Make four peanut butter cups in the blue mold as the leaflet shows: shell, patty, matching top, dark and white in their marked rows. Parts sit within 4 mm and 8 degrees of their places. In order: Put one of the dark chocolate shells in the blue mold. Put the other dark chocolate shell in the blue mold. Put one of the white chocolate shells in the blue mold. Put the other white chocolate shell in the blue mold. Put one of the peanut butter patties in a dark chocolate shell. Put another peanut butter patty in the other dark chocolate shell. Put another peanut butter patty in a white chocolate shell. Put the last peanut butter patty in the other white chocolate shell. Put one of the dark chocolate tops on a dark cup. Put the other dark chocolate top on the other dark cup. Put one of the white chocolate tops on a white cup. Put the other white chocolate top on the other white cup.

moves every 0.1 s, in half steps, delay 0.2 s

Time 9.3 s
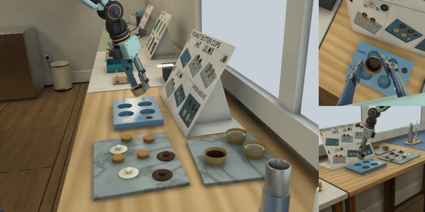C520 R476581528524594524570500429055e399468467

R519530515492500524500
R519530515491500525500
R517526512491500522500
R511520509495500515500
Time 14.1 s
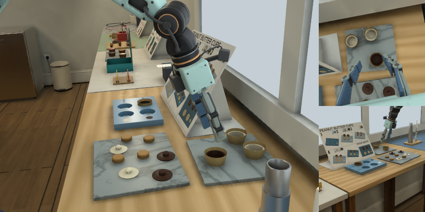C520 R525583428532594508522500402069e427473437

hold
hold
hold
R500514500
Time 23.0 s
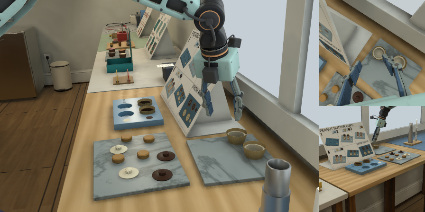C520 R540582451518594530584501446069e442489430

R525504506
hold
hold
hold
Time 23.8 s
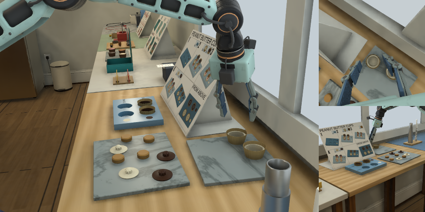C520 R546584452519593530584500446069e447496431

R500538503e503510509
R499534501
R500528500
R501518499501500499500
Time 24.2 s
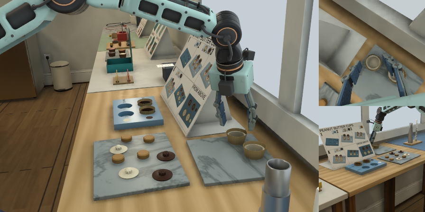C520 R546592453519593530584500446069e448499432

R500514500
hold
hold
hold
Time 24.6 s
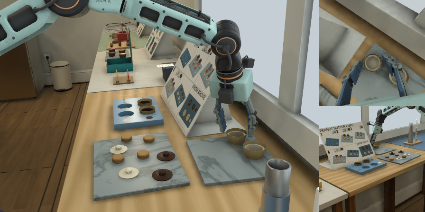C520 R546596453520593531584500446069e449500431

R500500500500500500485
hold
hold
hold
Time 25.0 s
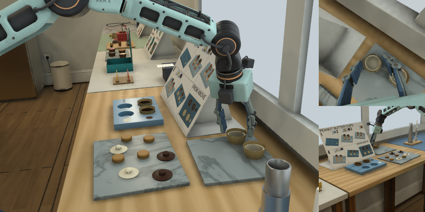C520 R546595453520593531584500446057e449500431

hold
R500500500500500500496
hold
hold
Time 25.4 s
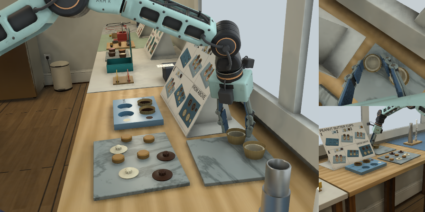C520 R546595453520593531584500446056e449500431

R500482500
R497460500
R482436498499494499500
R459430497499486501500
R429444495499478501500
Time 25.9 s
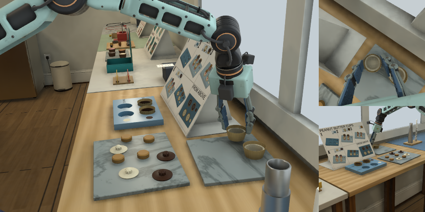C520 R545590453520593531584500446056e446495431

R407468497499472501500
R398482514501476501500
R400490531500482503500
R404498547500488503500
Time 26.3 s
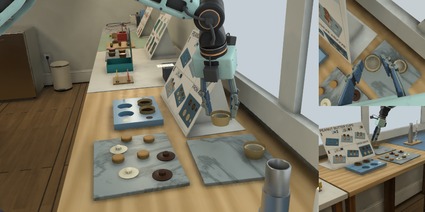C520 R529579453515593533592499461056e434479429

R411500557500494503500
R415502567
R420502573499502501500e450468531
R426504576499506501500e451472533
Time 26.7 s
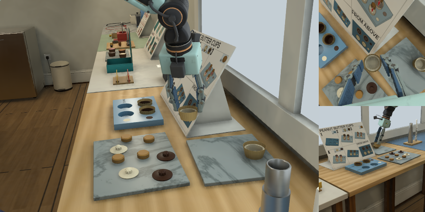C520 R508578464512593534595499468056e421468432

R430504577501508501500e457478530
R434506579501510501500
R435506583501512501500
R438506583499512501500
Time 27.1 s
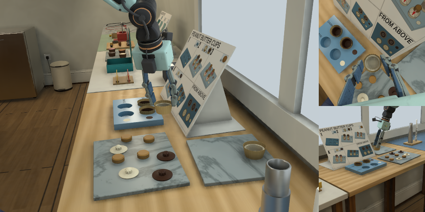C520 R492579481514593533593500463056e411462439

R438506586499512501500
R438506589501514501500
R441508589503516500500
R444508586500516500500
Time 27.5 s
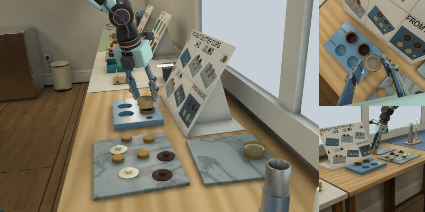C520 R478580500516594531589500454056e403461446

R445508588500516500500
R453506578500514500500
R460506565501514501500
R472504549501510501500
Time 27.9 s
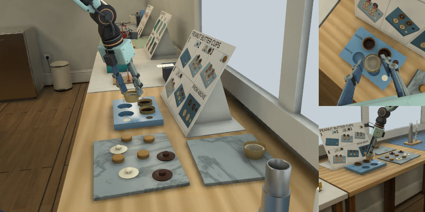C520 R466582519520594529583500444056e396462456

R482502531501506499500
R490500515
hold
hold
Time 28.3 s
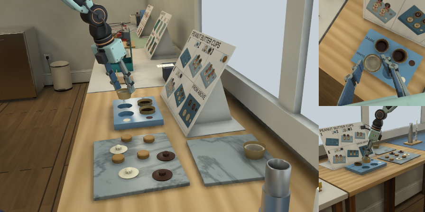C520 R461583528522593528579500438056e393463461

R500514500
R501528501500502503500
R501534501
R501532501500500500500
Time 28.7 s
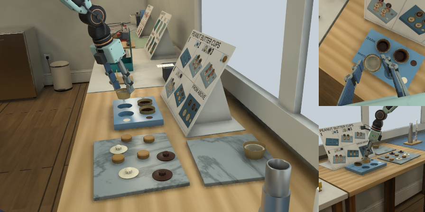C520 R460585528522593528579500438056e395464462

R500528500
R500526500
R500520500
R500518500
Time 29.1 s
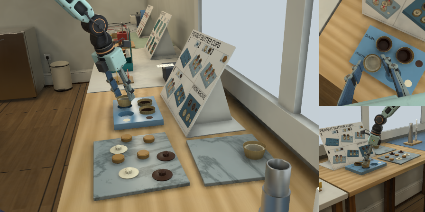C520 R461592528522594528578500438056e397466465

R500514500
R500510500
hold
hold
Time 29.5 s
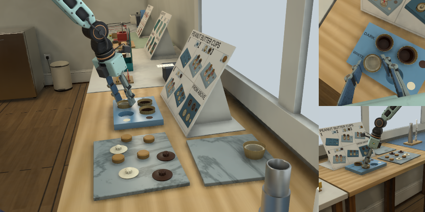C520 R461596528522594528578500438056e399467466

R500502500500500500513
hold
hold
hold
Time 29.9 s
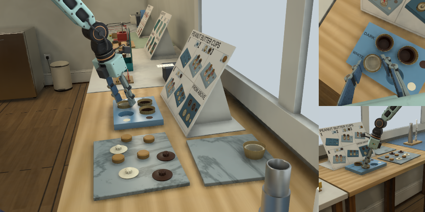C520 R461596528522593528578500438062e399468466

R500496500
R500480500e484494498
R502462496
R512448478500502500500
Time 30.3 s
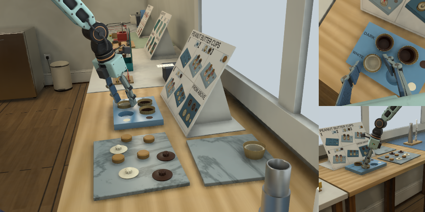C520 R461595528522594528578500438069e397467466

R527444453
R540458429499504501500
R551476414499506501500
R552488410500506500500
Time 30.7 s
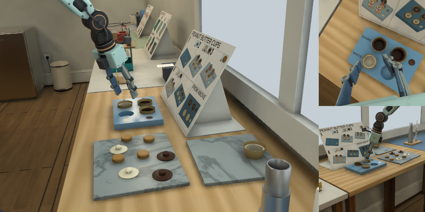C520 R465584521523593528577500437069e395462457

R552490410500506500500
R555492410499506499500
R558494412499508499500
R559494414500508500500
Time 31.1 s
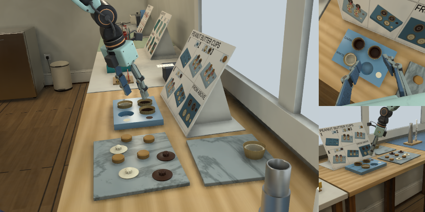C520 R476581501523594527574500433069e399460448

R562494411500510500500
R563496415500512500500
R566496418499512499500
R569498421497514500500
